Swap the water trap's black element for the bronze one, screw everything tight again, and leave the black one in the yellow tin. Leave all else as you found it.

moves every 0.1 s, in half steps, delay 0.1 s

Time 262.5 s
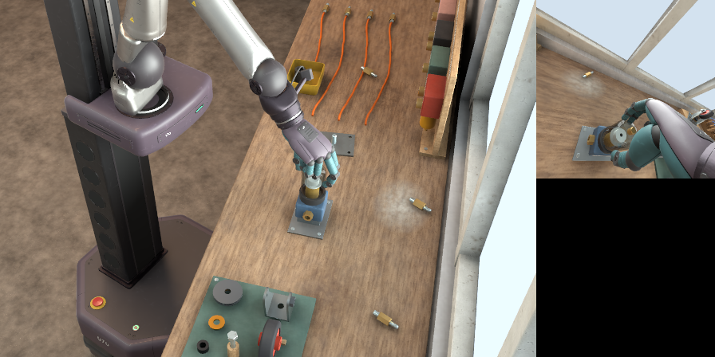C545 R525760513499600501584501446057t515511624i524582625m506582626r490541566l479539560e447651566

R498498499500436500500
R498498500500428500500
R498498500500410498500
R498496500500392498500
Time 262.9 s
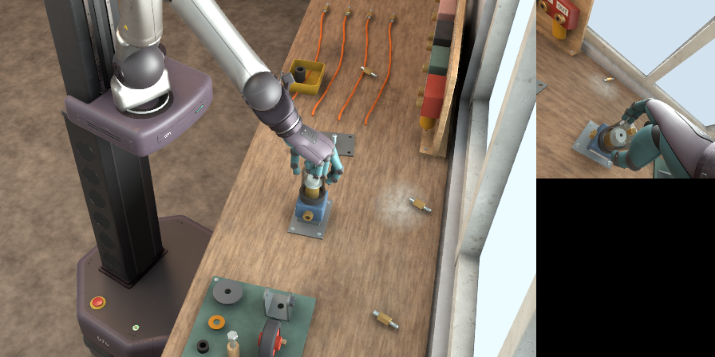C545 R525760513498600500598502481057t515511624i524582625m506582626r490541566l479539560e442652555

R498498499500374498500
R498498499501362498500
R496500499502356500500
R494500499500354500500
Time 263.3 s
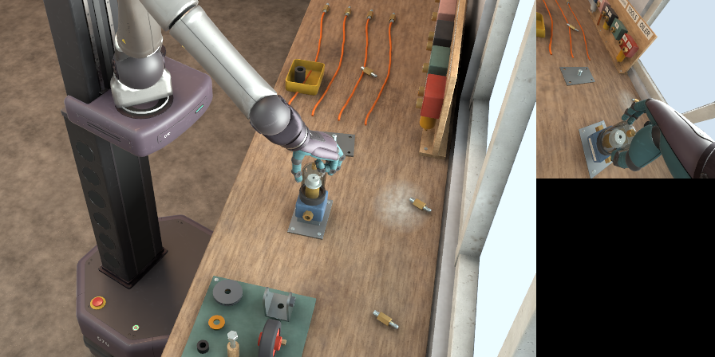C545 R526759513500600500579500561057t515511624i524582625m506582626r490541566l479539560e443660534

R494502499499354502500
R494502499499352502500
R496502499499352502500
R496502499499358502500
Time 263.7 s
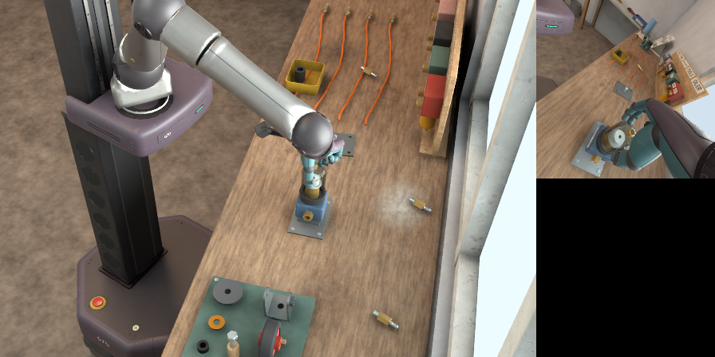C545 R525759513501600500516500599057t515511624i524582625m506582626r490541566l479539560e451669523

R498502499499382502500
R498502500499412504500
R498500500497450505500
R498500500499476502500
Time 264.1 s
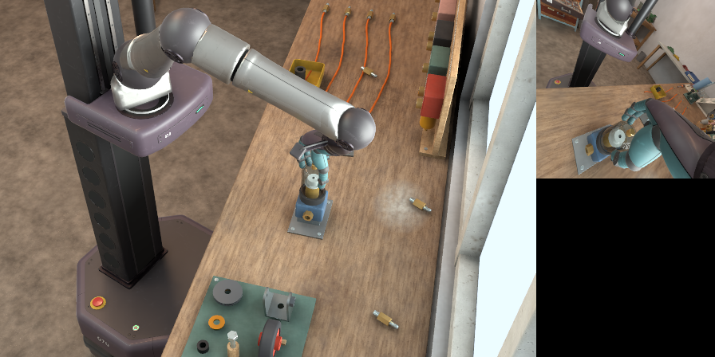C545 R525759513501600501452500588056t515511624i524582625m506582626r490541566l479539560e463679519

hold
hold
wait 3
R496500501498502500500t500505500i500495500m500495500
hold
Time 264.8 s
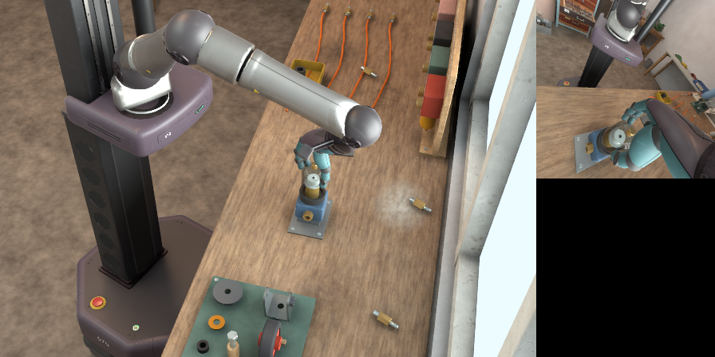C545 R525760513500600500447500585056t515511624i524582625m506582626r490541566l479539560e465680520

R496498501500506500500t500505500i500495500m500494500
R498498500500512500500t500499500i500495500m500494500
R498498500500526500500t500505500i500498500m500497499
R498498500500546500500t501519497i499492499m500491497r500500498l500501498e480484503
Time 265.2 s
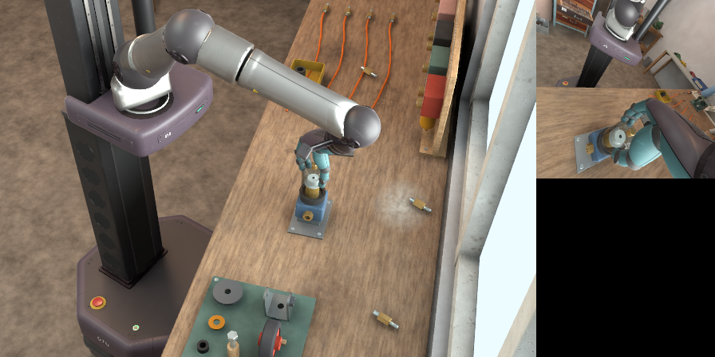C545 R525760513500600500451500587048t515513625i524576626m507576626r490541566l479539560e464679520

R498500500500582498500t503533492i499487497m499486495r500500497l500500497
R498500500500614498500t504536490i498484496m499484495l501500497
R498498500500636498500t504537489i498482496m499481494r500500497l501500497
R498498500502644500500i498482496r500500497
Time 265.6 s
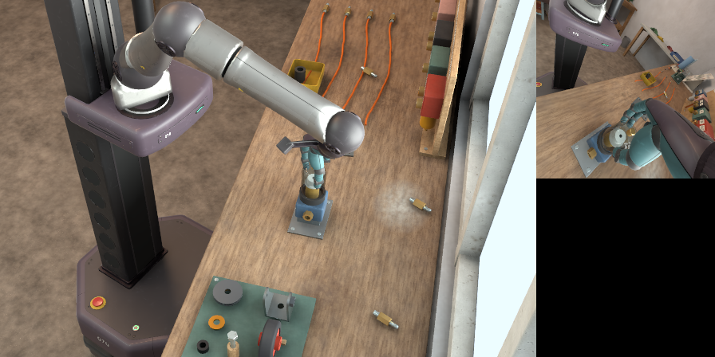C545 R525760513500600499497501600044t515516624i524575625m506576625r490540563l479539557e455672522

R498498500502646500500t504534490m500482494l500500498
R498498500501646498500t504531492i498484497m500484496r500500497l500500498
R498498500500646498500t503527493i498486497m500486496l500500498
R498498500500644498500t503524495i498488498m500487497r499501497l500501498
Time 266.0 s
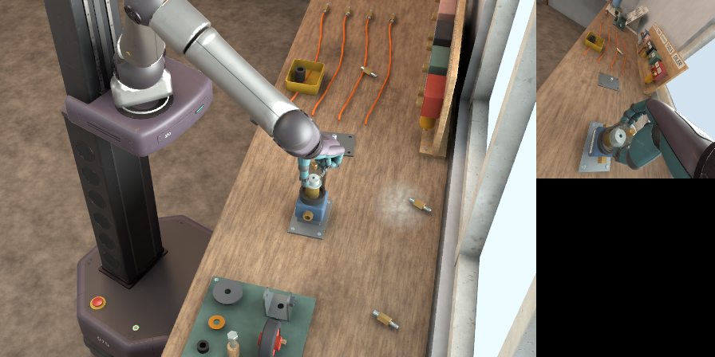C545 R526760513499600500574501568044t515517624i524575625m506576625r491540560l479539554e443660533

R498498500500638500500t503521496i499489498m500489497l500501498
R496498501500628498500t502519496i499490498
R496498501498608499500t502518497m500490497r500501499l500501499
R496498501498588499500r500501499l500501499
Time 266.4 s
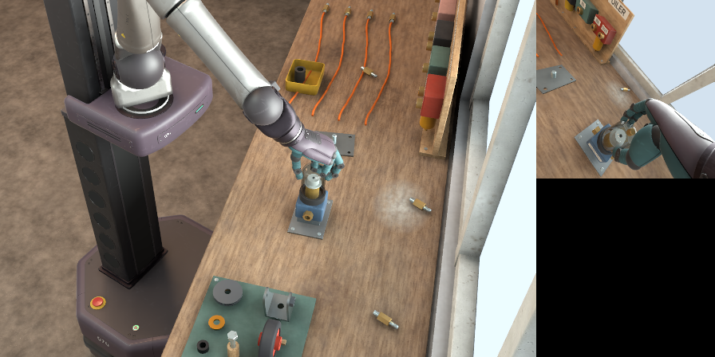C545 R526760513499600501600501503044t515516624i524575625m506576625r490541557l479540552e440654546

R496498501498574500500t503522496i498487498m500486497
R496498501500564500500t503527494i498485497m500484496r500501499
R496498501500558500500i498484497e533496568
R496500501500556500500r500501499
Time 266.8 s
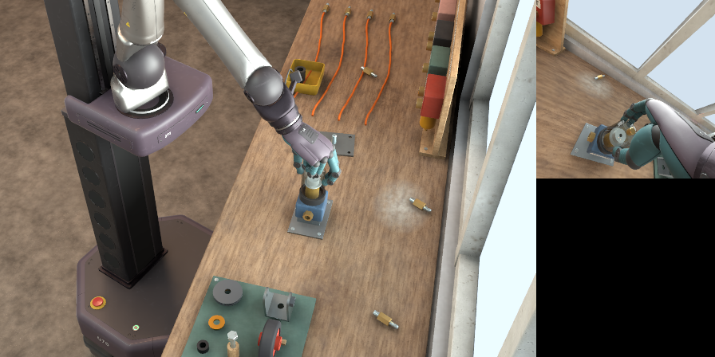C545 R525760513499600501590501456044t515517624i524576625m506576626r490542556l478541551e444651560

R496500501498556500500t502526494i498485497e539504569
R497500503498558500500
R497500503499560502500t502524495m500486496e541512566
R496500501500572502500
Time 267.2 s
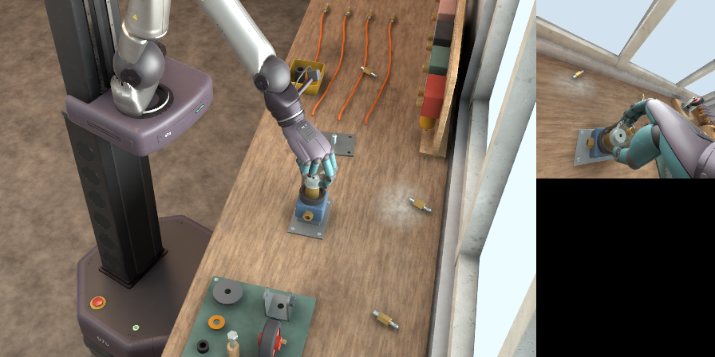C545 R525760513500600501570500429044t515517624i524576625m506576626r490543556l478541551e450651571

R496500501500586502500
R496498501499602502500
R496498501499620502500
R496498501499634502500
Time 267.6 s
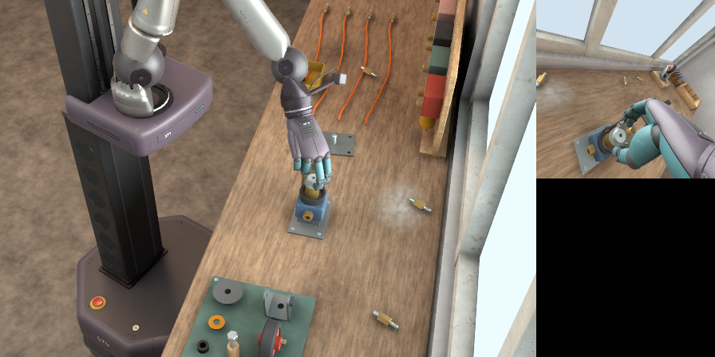C545 R525760513501600502530501405044t516517624i524576625m507576626r490543556l478541551e460655584

R496498501499642502500
R497498503500644502500
R497500503500644500500
R497500503502644500500
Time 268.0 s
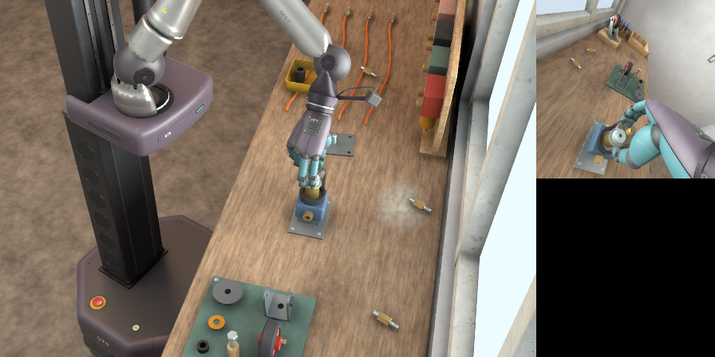C545 R525760513501600500451500413044t516516625i524575625m507576626r490543556l478541551e479668594

R497500503502644501500
R497498503502632501500
R497498503502606501500
R497498503502570500500
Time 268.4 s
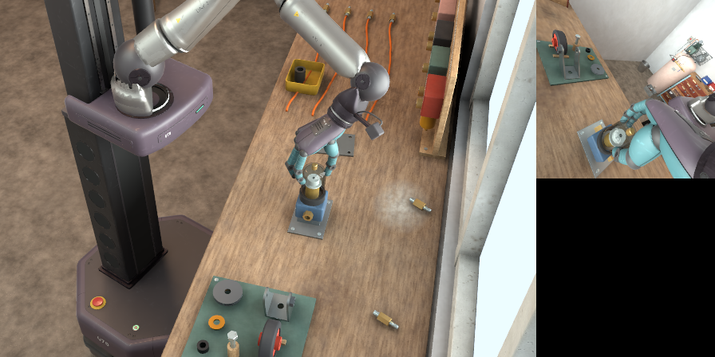C545 R525760513501600499402500478044t516516624i524575625m507576626r490543556l478541551e495683585

R496498501502536500500
hold
hold
hold
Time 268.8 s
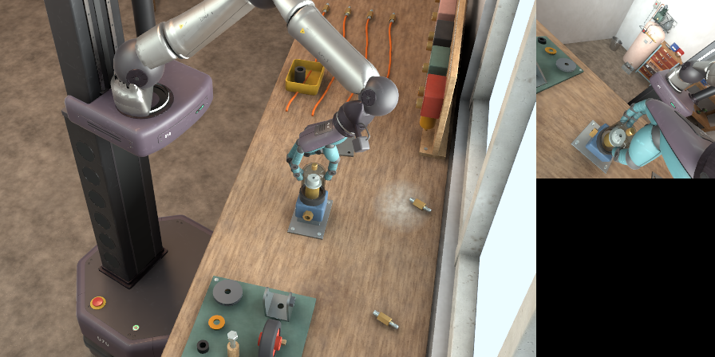C545 R525760513500600500400500510044t516516625i524575625m507576626r490543556l478541551e498686579

R496498501500496500500t500514498i499492499m500493498
R496498501500490500500t500501500i500499500m500499500
R496498501500478500500t500498500i500502500m500502500
R496498501500460500500t500496500i500504500m500504500
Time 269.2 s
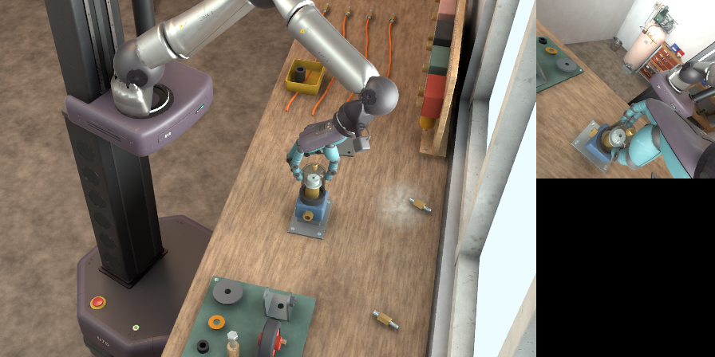C545 R525760513500600500400500508047t517515625i524576626m507576626r490543556l478541551e498686579

R496500501500424500500t499495500i500506500m500507500r500499502l500499501
R498498499500388500500t498496500i500505500r500498504l500499503
R498498499500364500500t498499500m500503500
R498496499500354500500r500499506l501499505
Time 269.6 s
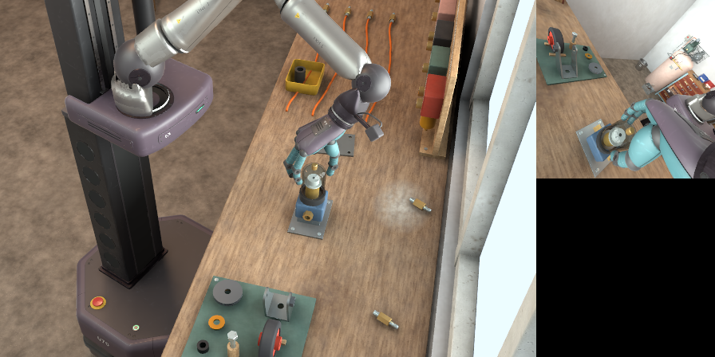C545 R525760513500600501412501453058t516510625i524582626m507583626r490541559l478540553e491678589

R498498499498352500500
R498498499498352499500r500500504l500500503
R498500500498352499500l500500502
R498500500498356499500r500500502l500500502
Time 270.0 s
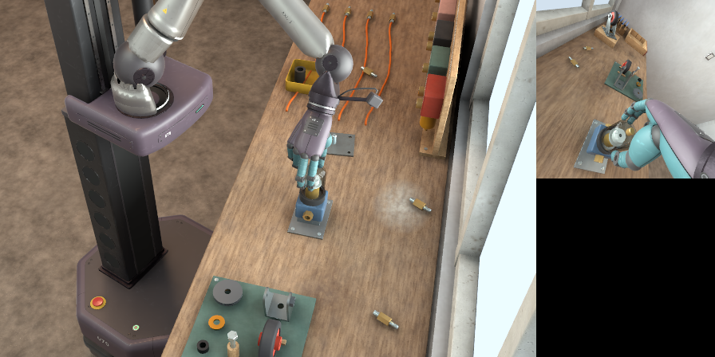C545 R525760513500600501468501405057t515511625i524583626m507583626r490541564l478540557e477667593

R499500502498368500500r500500502
R497500503500384500500
R496498501500400498500
R496496499500418498500
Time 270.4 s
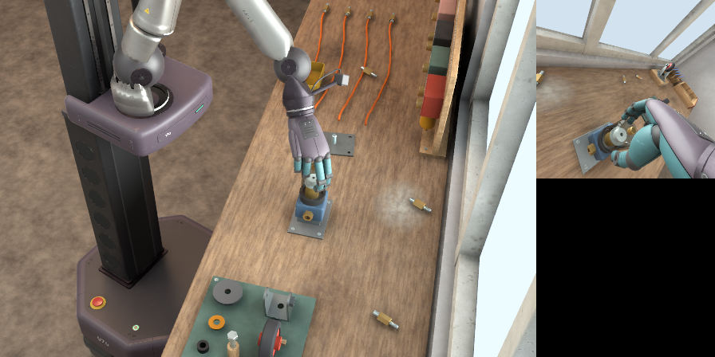C545 R525761513499600501548502412057t515511625i524583626m507583626r490541566l478540559e457653580

R498494499499432496500l501499501e448482428
R498496499500440498500
R498498499500444498500
R496498499498444499500e461496431
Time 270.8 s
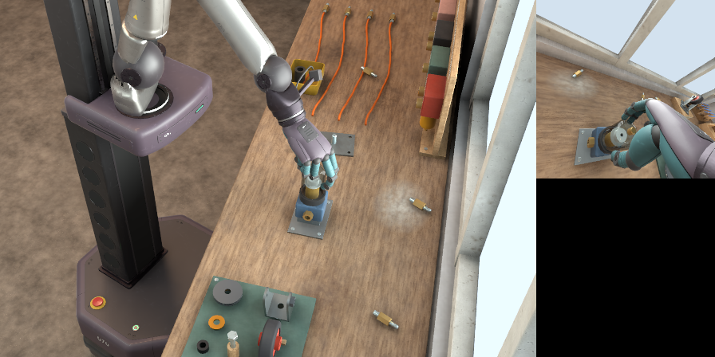C545 R525761513499600501578501437057t515511625i524583626m507583626r490541566l479539560e448651567

R498496499498446499500
R498496500500442500500e470504437
R498498500500436500500
R498498500500426500500
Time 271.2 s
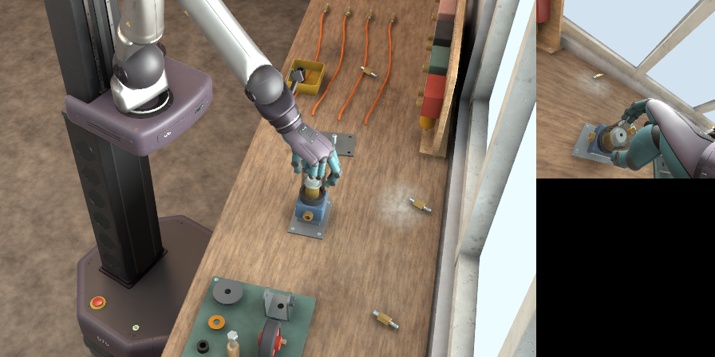C545 R525760513499600500592501461057t515511625i524583626m507583626r490541566l479539560e444651559

R498498499500408498500
R498498499500390500500e491532403
R498498499501372498500
R498498500502362500500
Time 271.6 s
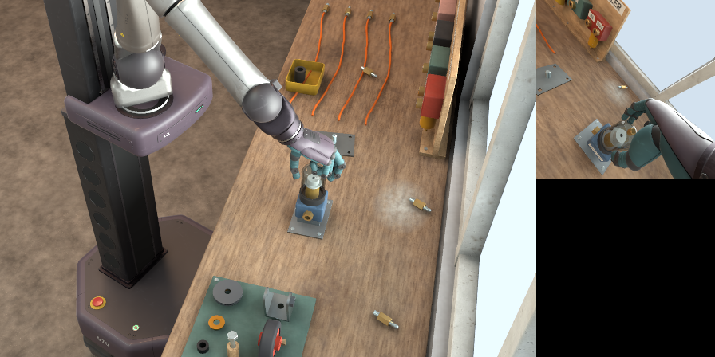C545 R526760513499600499599501515057t515511625i524583626m507583626r490541566l479539560e439654545

R496500501502356500500
R494500499500354500500
R494502499500352500500
R496502499499352502500
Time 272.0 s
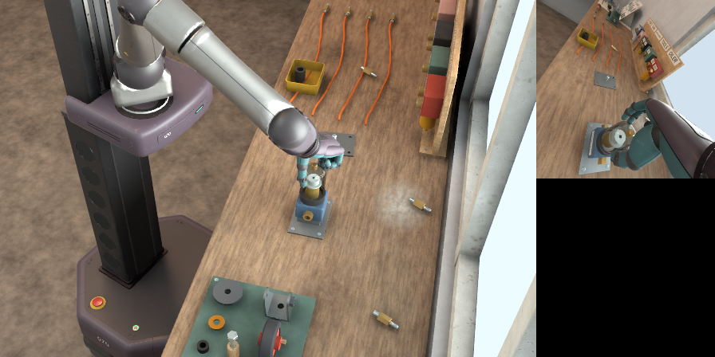C545 R526760513501600500554500584057t515511625i524583626m507583626r490541566l479539560e444664527

R496502499499352502500
R496502499499360502500
R496500501499384502500
R498500500499416502500
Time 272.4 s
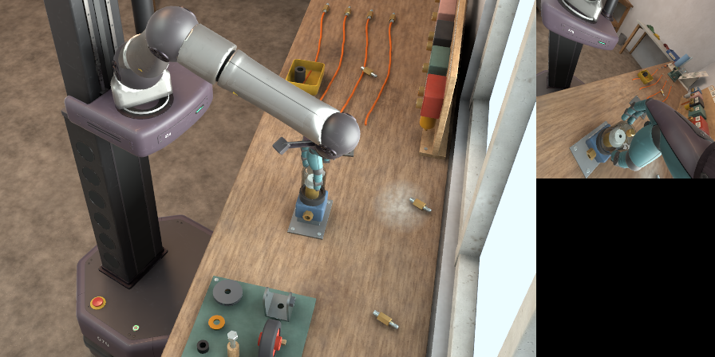C545 R525760513502600501465500594057t515511625i524583626m507583626r490541566l479539560e460679517

R498500500497454503500
R498500500499480502500
R498500500499494502500
hold
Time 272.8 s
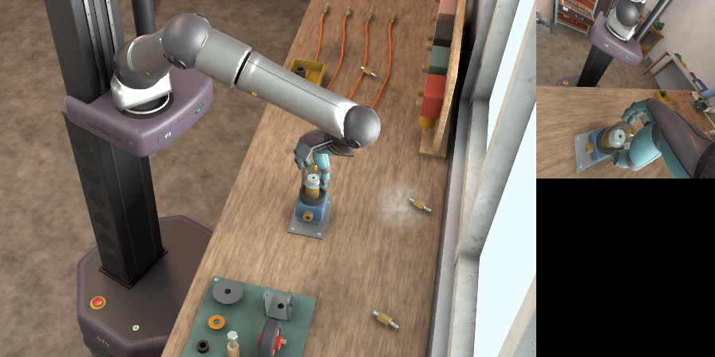C545 R525760513501600500447500585057t515511625i524583626m507583626r490541566l479539560e463680518

hold
Rt500507500i499493500m500492500
R496500501500502500500t500511500i499488500m500488500
R498500500500506500500t500511500
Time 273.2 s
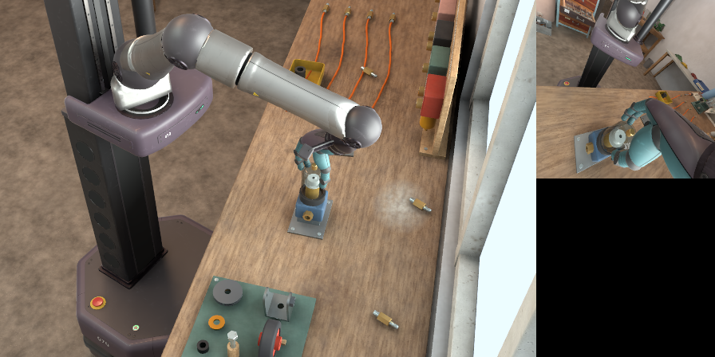C545 R525760513500600500447500585051t515513625i524579626m507579626r490541566l479539560e464681518

R496500501500512500500t500500499i500499500m500499500
R498500500500528500500t501513498i499495499m499494498r500500499l500501499
R498500500500546500500t503527494i499488497m499488495r500500497l500500497
R498500500500580498500t504537490i498483496m499483494
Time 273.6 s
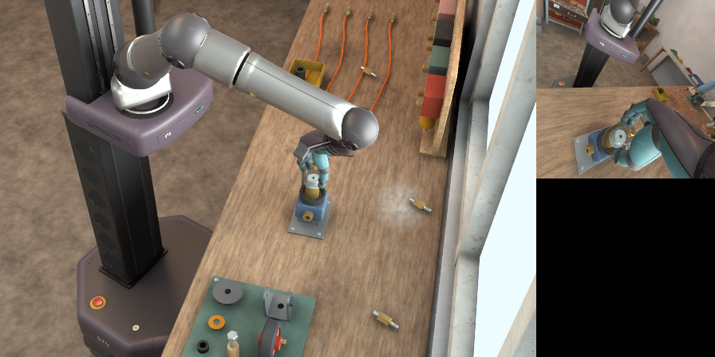C545 R525760513500600500455500589046t514514624i523575626m506575626r490541565l479539559e463680517

R498498500500608498500r500500497l501500497
R498498500500628498500t504537489i498482495m500482494r500500497l501501497
R498498500500634500500
R498498500500638500500t505537489r500500497l500500498
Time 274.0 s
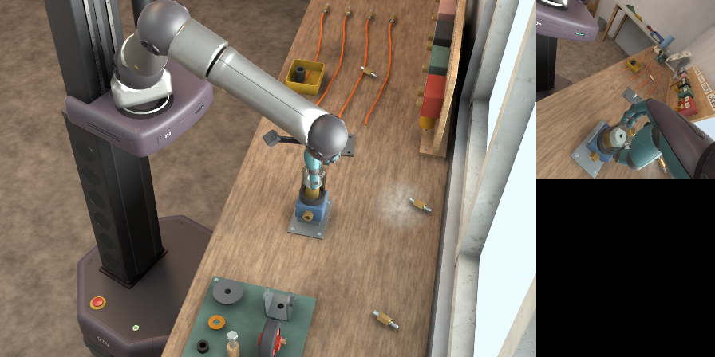C545 R525760513500600499525501597044t514516624i524575625m507575625r490541561l479540555e450671520

R498498500500638500500i498482496r500500497l500500498
R498498499500638498500
R496498499500636498500r500501497l500501498
R496498499500632498500
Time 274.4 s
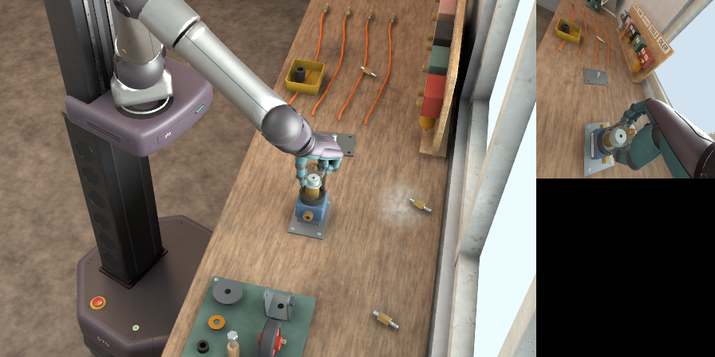C545 R526760513499600500582501557044t514516624i524575625m507575625r490540559l479540553e442662529

R496498501500626498500
R496498501500612498500
R496498501498596499500i498481496m499481494r499501499l500501499
R496498501498580500500
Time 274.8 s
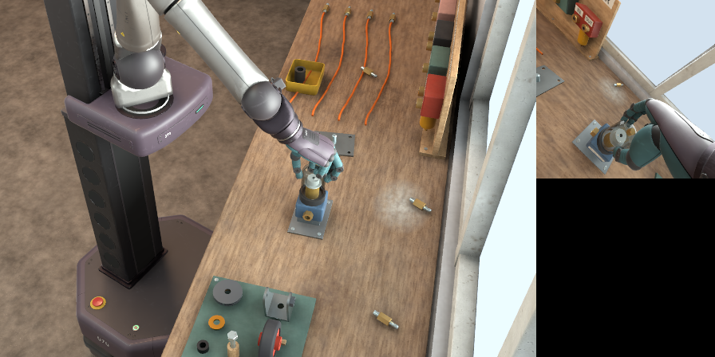C545 R526760513499600501598501482044t514517624i524575625m507575625r490542557l479541552e440652550

R496498501498568500500
R496498501500560500500t505535490r500501499e531492569
R496498501500554500500
R496498501500552500500e535500566
